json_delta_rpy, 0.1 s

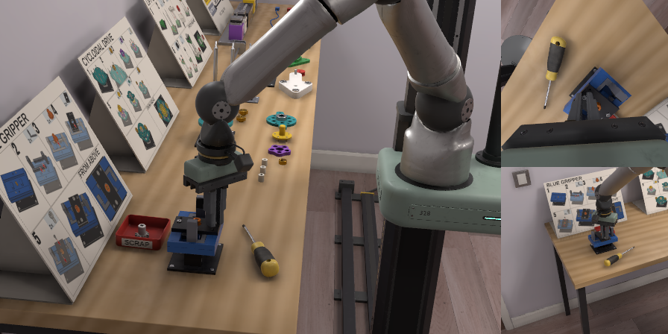R 337 -434 88, 0 0 -100, 71 -70 0, 8. Camera 1626 -270 765, -91 -7 -40, -10 99 4

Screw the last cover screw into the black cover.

{"arm": {"rotation": {"roll": 0.0, "pitch": 0.0, "yaw": -11.8}, "grip": 0.00}}
